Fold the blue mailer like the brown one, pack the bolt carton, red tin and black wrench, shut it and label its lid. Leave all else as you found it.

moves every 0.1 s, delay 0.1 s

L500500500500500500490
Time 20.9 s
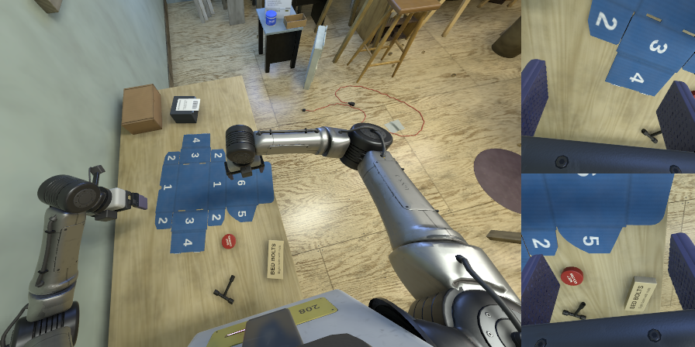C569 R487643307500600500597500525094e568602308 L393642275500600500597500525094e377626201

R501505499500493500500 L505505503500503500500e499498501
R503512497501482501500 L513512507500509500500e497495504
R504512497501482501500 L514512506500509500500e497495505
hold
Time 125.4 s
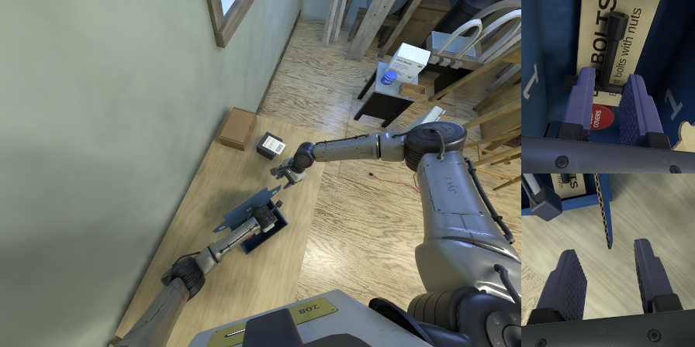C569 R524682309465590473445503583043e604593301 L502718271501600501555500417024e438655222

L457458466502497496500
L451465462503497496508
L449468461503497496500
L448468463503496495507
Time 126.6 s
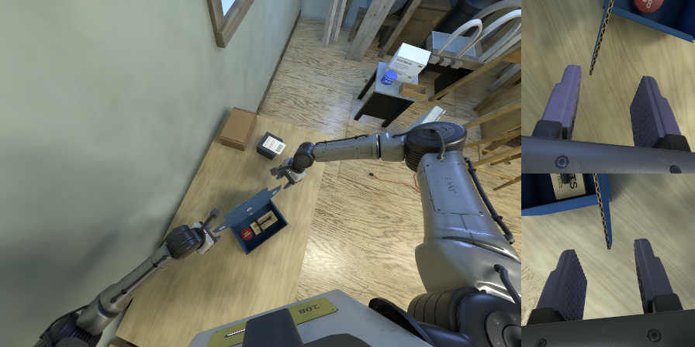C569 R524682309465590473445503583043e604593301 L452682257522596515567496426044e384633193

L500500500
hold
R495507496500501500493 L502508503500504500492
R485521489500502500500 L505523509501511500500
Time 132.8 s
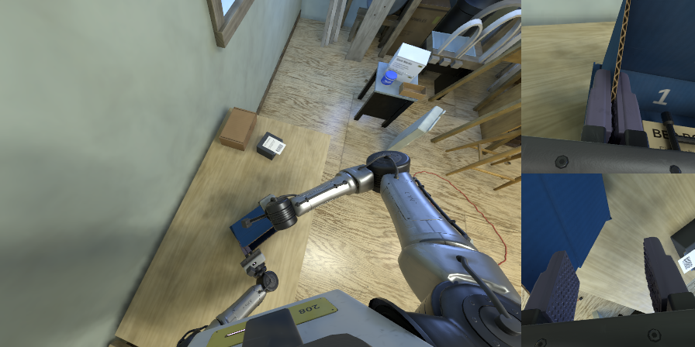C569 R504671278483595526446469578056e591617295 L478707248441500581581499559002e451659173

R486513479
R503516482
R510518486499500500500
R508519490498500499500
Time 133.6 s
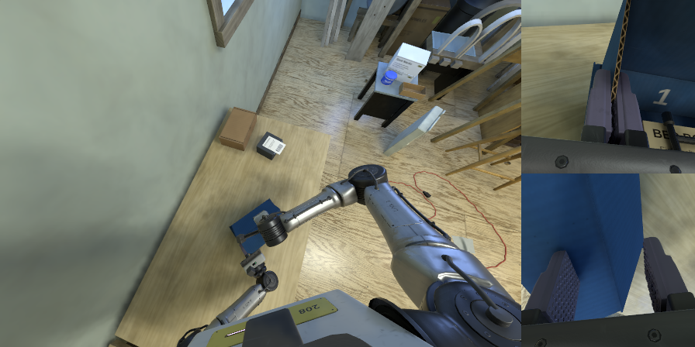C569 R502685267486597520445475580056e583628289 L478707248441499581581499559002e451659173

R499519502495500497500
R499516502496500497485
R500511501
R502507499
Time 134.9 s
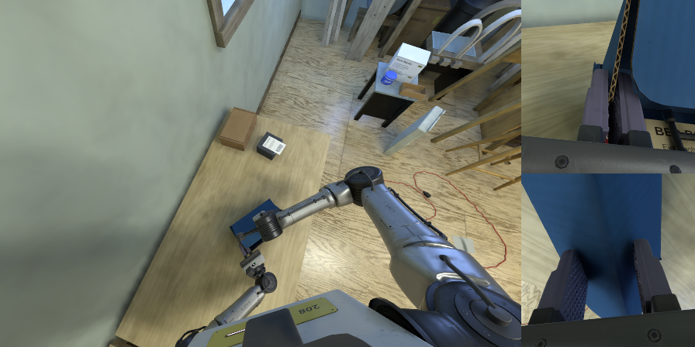C569 R502693267490599514444483581041e581630288 L478707247443500582582501557010e450659172

R503508498506501504495 L515498460498507503500
R505513495509501506500 L499489451495512506500
R505516495511500507500 L482480451494515509500
R504519495513500508500 L481484469496511507500
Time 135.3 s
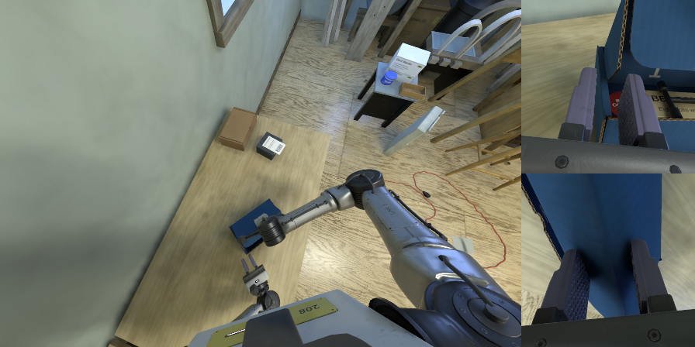C569 R503695265485597521445474580037e582632286 L482705231453501588588506547022e445656162

R504520494513501509500 L493494491
R506522494511501508500 L501499502
R506523495509500506504
R505522497
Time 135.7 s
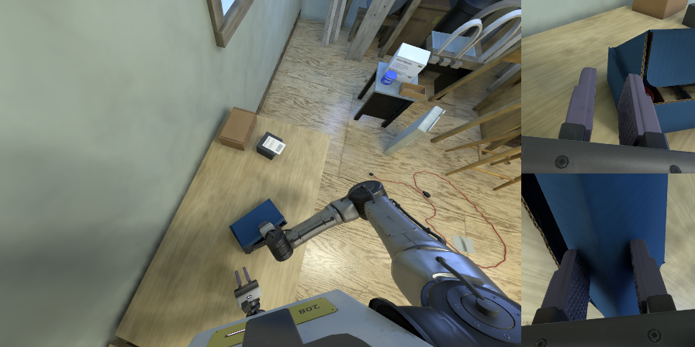C569 R505703262475589537449455573037e587638278 L478701223461502592592513538022e434652155

R504518497501501501515
R507512493496501497500e499501499
R511509488491501494516
R510510488488501492500
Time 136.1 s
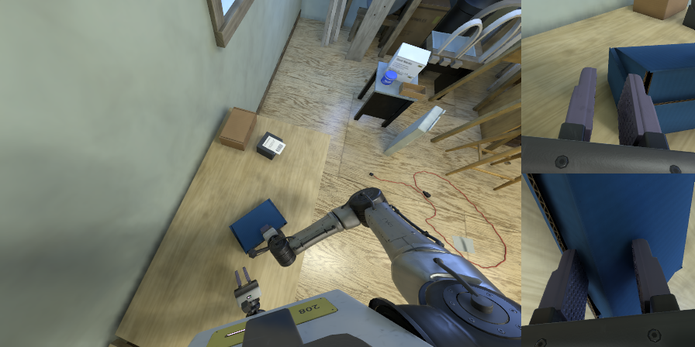C569 R507710258473588539450453572045e588640274 L478701223461502592591513538022e435652155

R509514488488500492500
R506514491489500492500
R505513493490500493500
R503510496493500495500
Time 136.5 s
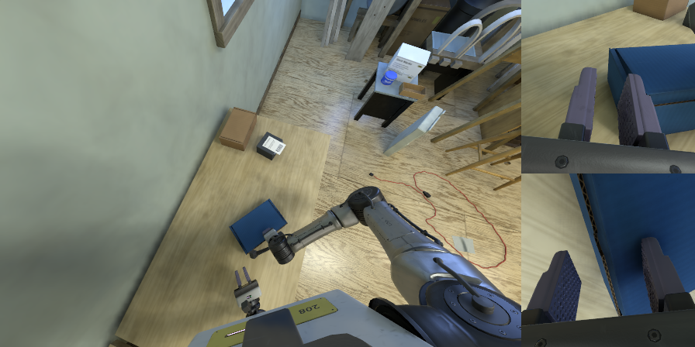C569 R510715254484596524446471579054e586640275 L478701223461502592591513538022e435652155

R502508499496500497500
R500505500
hold
hold
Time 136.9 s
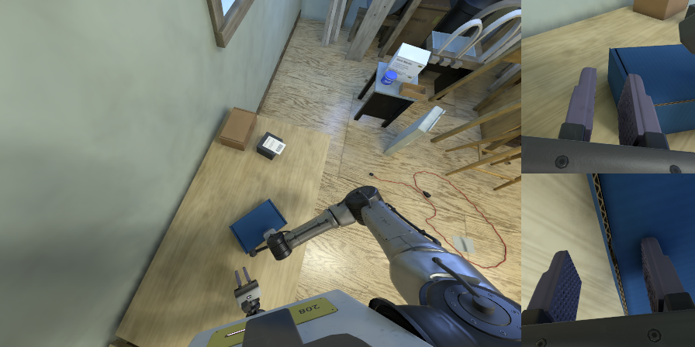C569 R511719253488598517445479581053e585640276 L478701223461502592591513538022e435652155

hold
R500487500 L500492500
R500474500 L500484500
R500468501e505490511 L500482500
R500469501e503490511 L500482500
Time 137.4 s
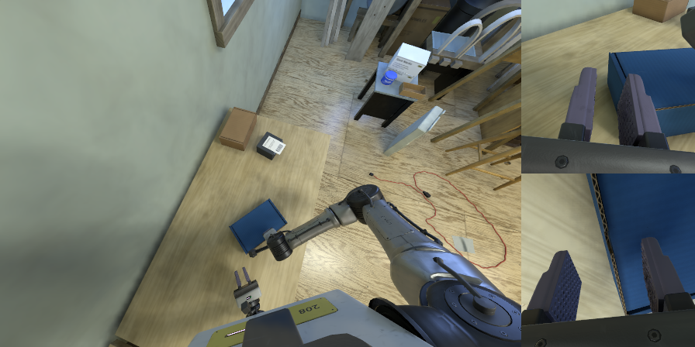C569 R511713253488598517445479581053e586639277 L478698223461502592591513538022e433651154

R500472500 L500484500
R500476499 L499487500
R500481500 L500489500
R500486501 L500490500
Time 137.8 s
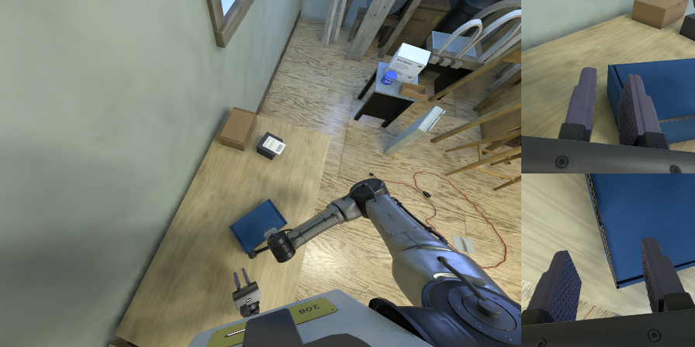C569 R511701253488598517445479581053e587635281 L478691223461502592591513538022e431650152

R500493500 L500494500
hold
hold
R500500500
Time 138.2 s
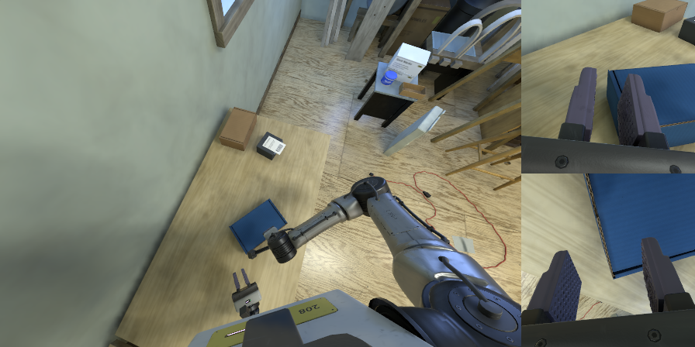C569 R511697253488598517445479581053e588634281 L478688223461502592591513538022e430649151

B500500501
B502499510
B506496527
B509493545
B512491556
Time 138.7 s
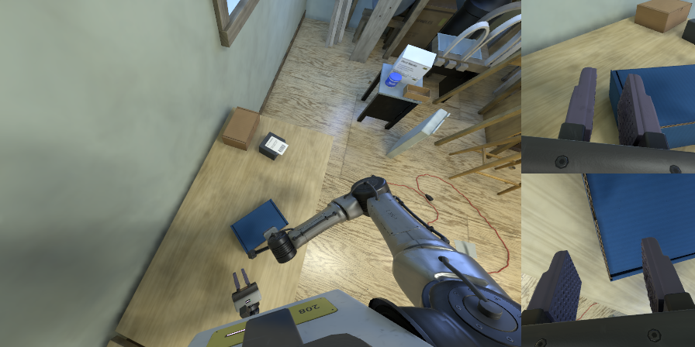C569 R511697253488598517445479581053e588634282 L478688223461502592591513538022e430649151

B513491559
B511491554
B508492543
B504496525
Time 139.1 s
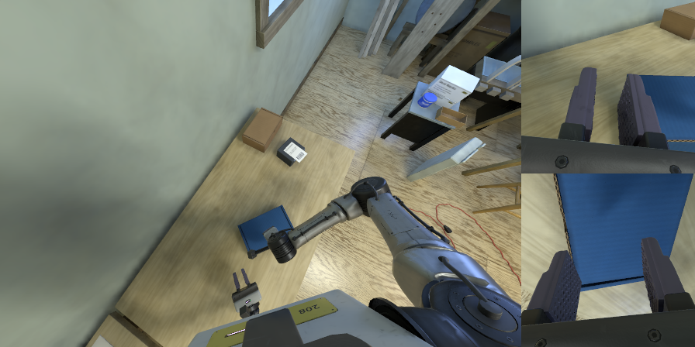C569 R511697253488598518445479581053e588635281 L478688224461501592591513538022e430649151

hold
hold
hold
hold
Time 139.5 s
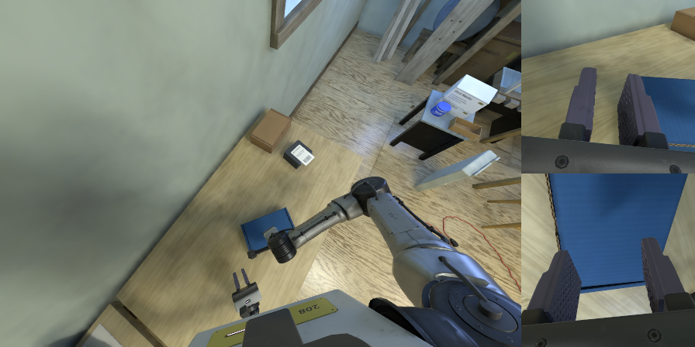C569 R511697253488598517445479581053e588634281 L478688223461502592591513538022e430649151

hold
hold
hold
R500505500e500505500 L500505500e500505500
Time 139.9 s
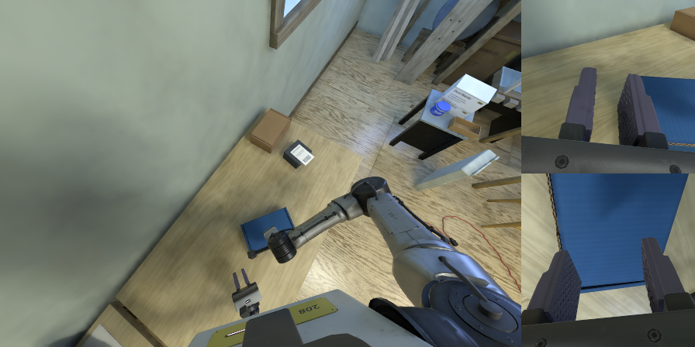C569 R511697253488598517445479581053e588634281 L478688223461502592591513538022e430649151

R500512500e500512500 L500512500e500512500
R500519500e500519500 L500519500e500519500
R500522500e500521500 L500522500e500521500
R500521500e500521500 L500521500e500521500
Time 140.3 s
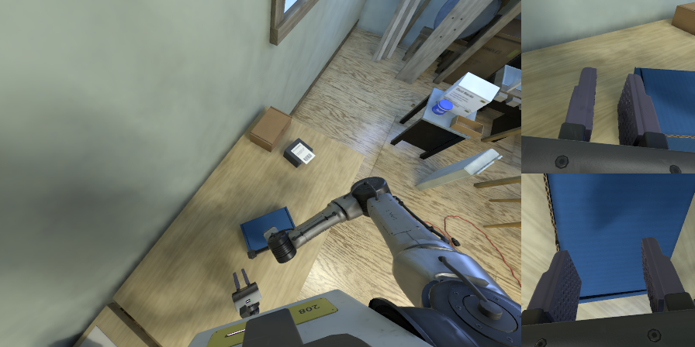C569 R511698253489598518445479581053e588633281 L478689223461502592591513538022e430648151

R500514500e500517500 L500514500e499517499
R500506500 L500506500
hold
hold
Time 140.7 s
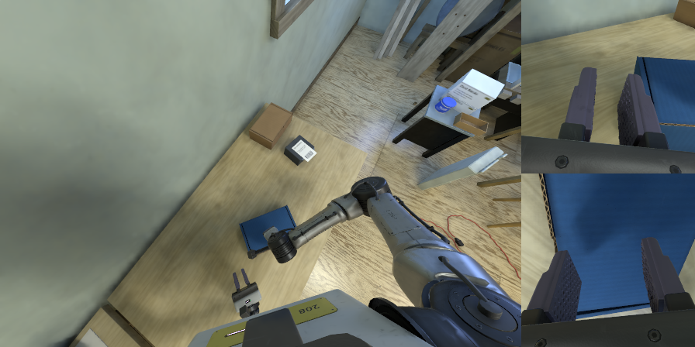C569 R511697253488598517445479581053e588634281 L478688223461502592591513538022e430649151

hold
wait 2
R499500500
R497501501499502500500
R495501502497504501500
